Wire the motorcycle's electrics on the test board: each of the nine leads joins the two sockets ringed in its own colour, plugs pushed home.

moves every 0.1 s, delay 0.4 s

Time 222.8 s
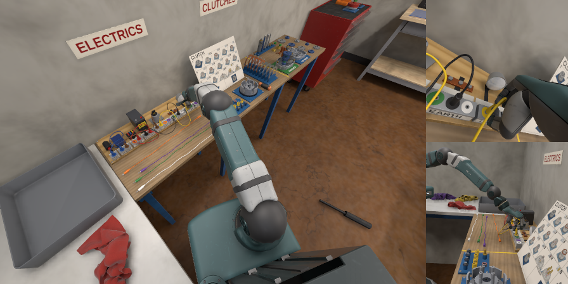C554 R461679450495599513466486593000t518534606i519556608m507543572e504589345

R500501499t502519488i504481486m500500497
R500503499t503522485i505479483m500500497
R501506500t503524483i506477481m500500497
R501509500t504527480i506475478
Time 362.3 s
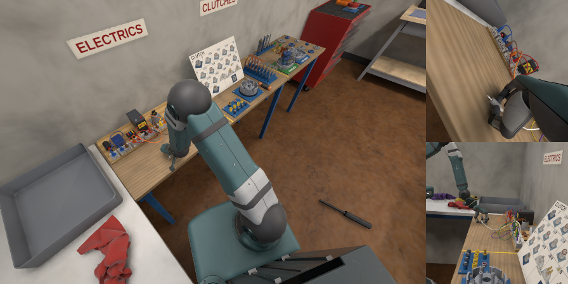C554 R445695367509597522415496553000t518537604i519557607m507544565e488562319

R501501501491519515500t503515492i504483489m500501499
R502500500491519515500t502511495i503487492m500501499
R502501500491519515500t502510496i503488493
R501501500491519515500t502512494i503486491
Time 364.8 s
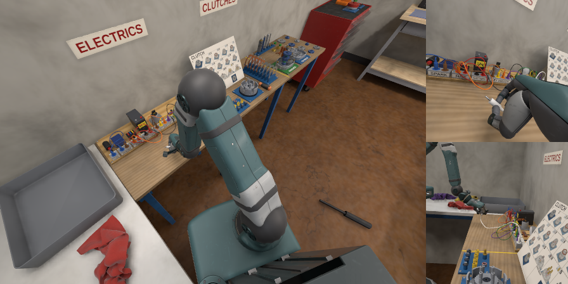C554 R446676368456590507476481595000t518537605i519557607m507546562e495554317

R511496549529487476500t502515492i503485489
R511498548528489475500t502517491i501483488
R511499549528490475500t503517491i503482487
R509501551527491474500
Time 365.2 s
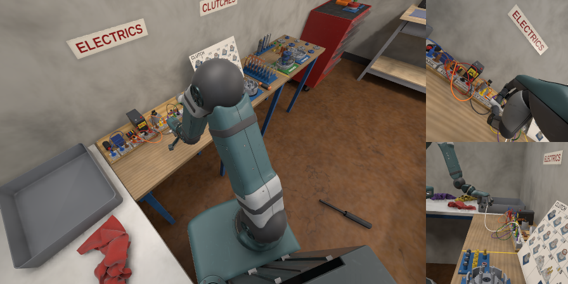C554 R451662386481591537445459572000t519536605i521557607m507546562e503548313

R506503553527492473500
R501504555525493474500
R497506555522495477500
R493507549516497483500
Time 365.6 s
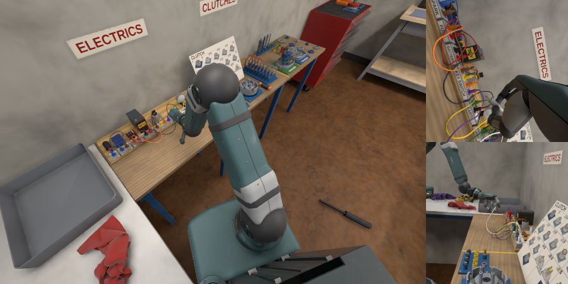C554 R457661408503571570419461544000t519537605i519556607m507546562e502555322

R490507540510498489500
R490505530505499495500
R492504521
R495502511500500500500
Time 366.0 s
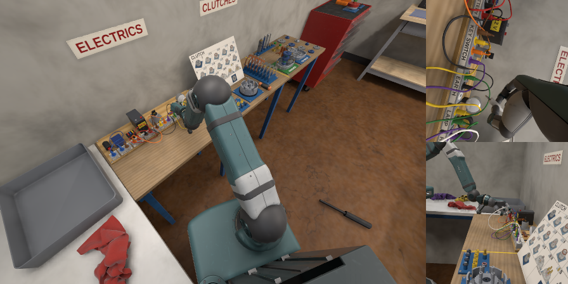C554 R457662433517540590405482526000t519537605i519556607m507546562e500568333

R497501503t502515492i504484488
Rt501511495i503487491m500500499
Rt501507498i502491494
Rt501506498i502492495
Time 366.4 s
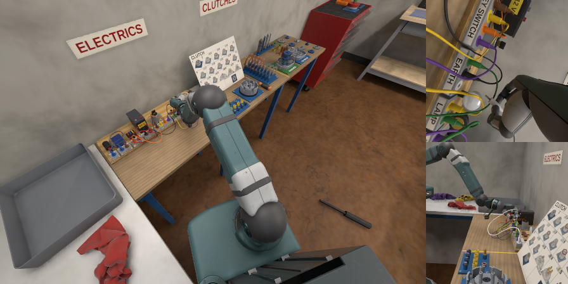C554 R454664445519533593404487524000t519537605i519556607m507546562e498579339

hold
Rt500507497m500500501
hold
hold
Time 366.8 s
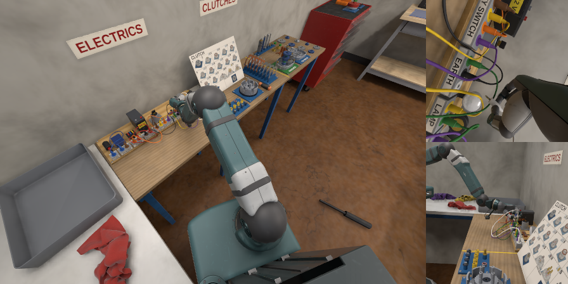C554 R454664446519533593404487524000t519536606i519556607m507546562e498580339

hold
hold
hold
hold
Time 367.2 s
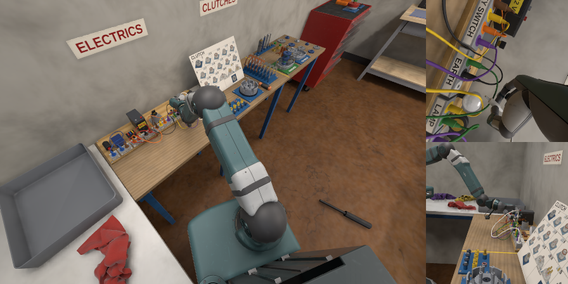C554 R454664445519533593404487524000t519536606i520557607m507546562e498580339

R501506501
R501513501
R501518501499500499500
R501520501t500509495i501491495
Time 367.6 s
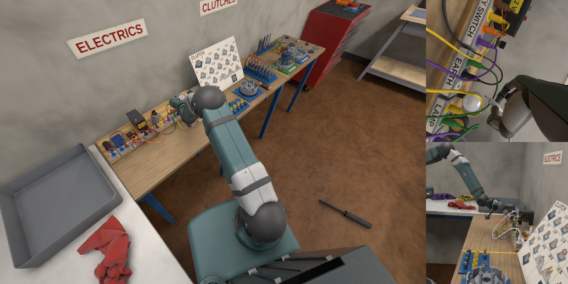C554 R454664445519533593404487524000t519536606i520557607m507546563e498580339

R501519501499500499500
R500518501
R500515501500500499500t500511495i501489494
R500512499t501513493i502487492
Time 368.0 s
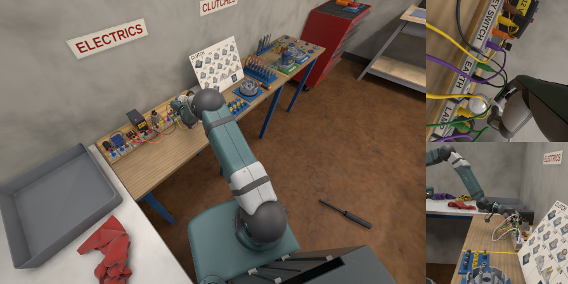C554 R454669446519533592404488524000t519536606i520557607m507546563e498583340

R499508498t502515492i503485491
Rt502517490i504483489
R499503498t502518489i504482488
Rt502519488i504481487
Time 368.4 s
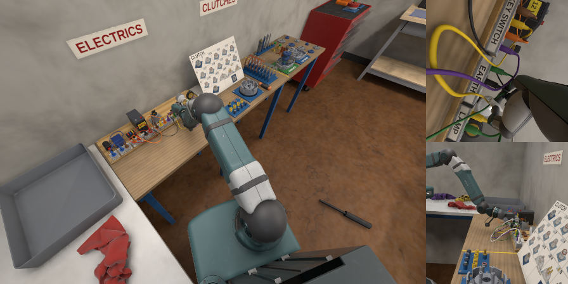C554 R454676447519534592404489524000t518536606i519557608m507546563e497589342

hold
hold
R499504497499499499500
R499505496498500499500
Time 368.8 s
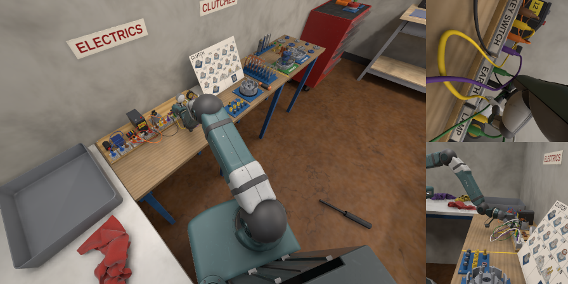C554 R454677447519534592404489525000t518537605i519557608m507546563e497590343

R499507497
R499509497
R499509497
hold
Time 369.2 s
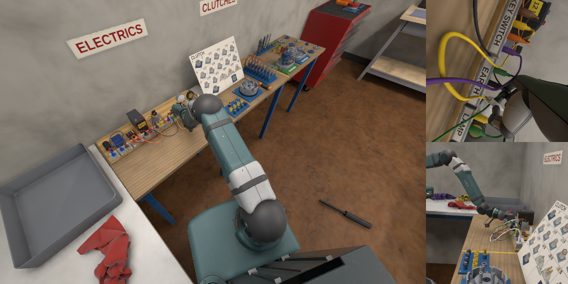C554 R454677447520536591404489525000t517537605i519557608m507546563e497590343

R499506497501499498500
hold
hold
hold
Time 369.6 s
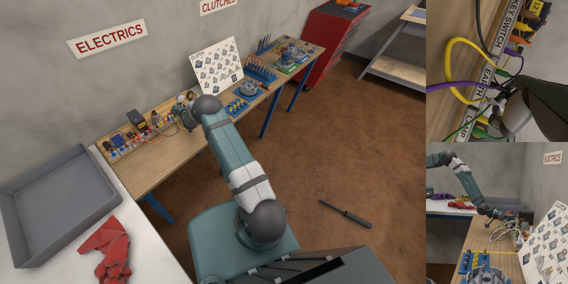C554 R454679447519537591404488525000t517537605i519557608m507546563e497590343

R498505495500499497500
R497505493498498496500t503517490i504482488
R496505491498498495500t503516491i504483489
R496505491498498495500t503515491i503484490
R497505492497498496500t503515491
R499505494497499496500t503515492i503484491
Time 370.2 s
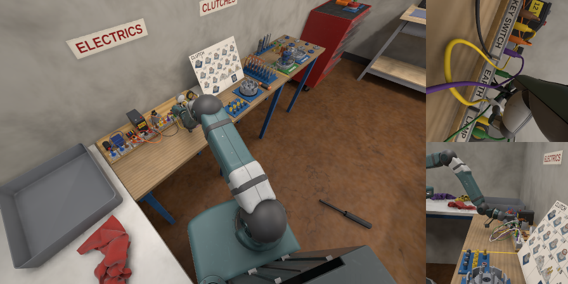C554 R454679446519538590404489525000t517537605i519557608m507546563e496590343

R499506495i503485491
R499507495500499498500t503514492
R498508495
R498508495
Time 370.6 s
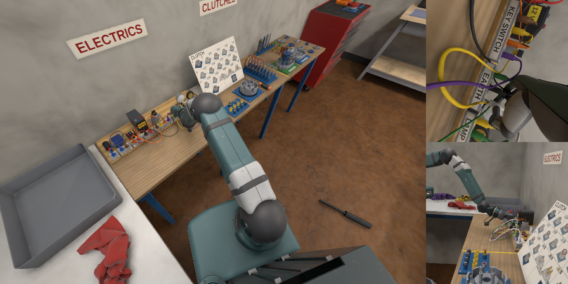C554 R453679444520542589403494525000t516537606i519557608m507546563e496588341

hold
R499508495
hold
hold
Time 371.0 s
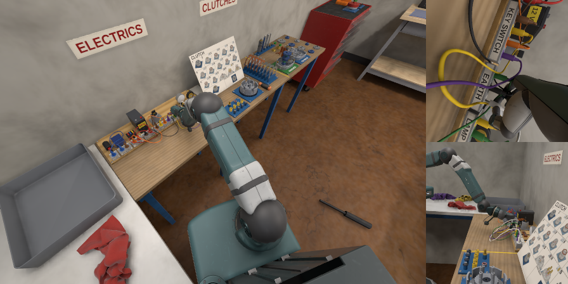C554 R453680445520543588403496525000t516537606i518557608m507546563e496587342

hold
R499507495496500500500
R499507496492502502500
R499506496491503504500
R499505497491503504500
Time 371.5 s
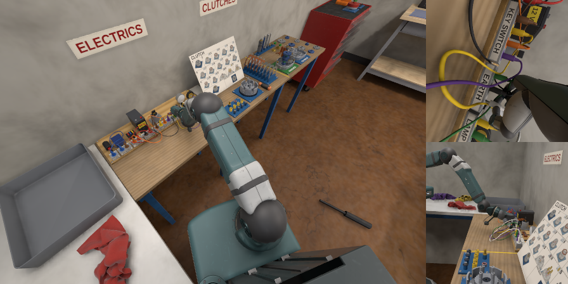C554 R453680445520544588403496525000t516537606i518557608m507546563e496588342

R499504497494502502500
hold
hold
hold
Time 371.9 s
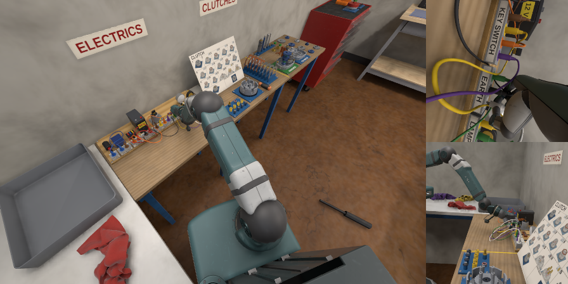C554 R453681444521554581405493529000t516537606i518557608m507546563e497586341

hold
R500500500500500500500
hold
hold
hold
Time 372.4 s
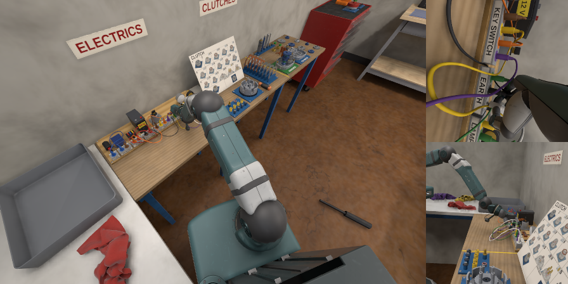C554 R453681444521557579405493531000t516536606i518557608m507546563e497586341

R500500500
hold
hold
hold
Rt503514492i503486491
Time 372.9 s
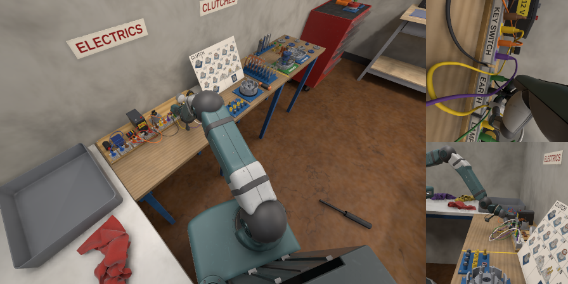C554 R453681444521557579405493531000t516536606i518557608m507546563e497585341

Rt502509495i502491494m500499503
Rt501500498i500500498m500498507
Rt501495500i499506499m500497509
Rt501494501i499507500m500499506
Rt501494502i499506501
Rt500498500i499504500m499500502
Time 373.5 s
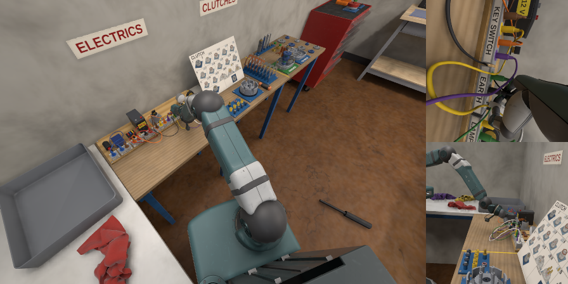C554 R453681444521557579405493531000t516536606i519557608m507545563e497585341

Rm499500502
R500499500m500500502
R500496500t500501500m500501502
R500493500498501501500
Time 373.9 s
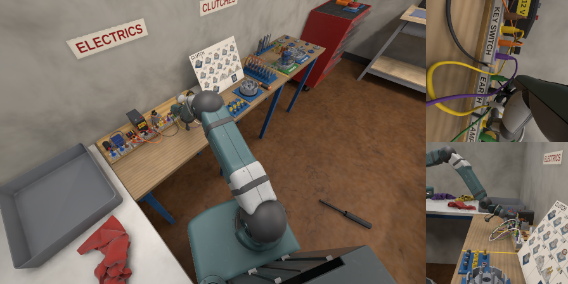C554 R453681444521557579405493531008t517530607i518563608m507543571e497585341

R501489501493505507500i500499500
R502488502487510513500
R502493502482513517500i500498500
R501498501480516519500
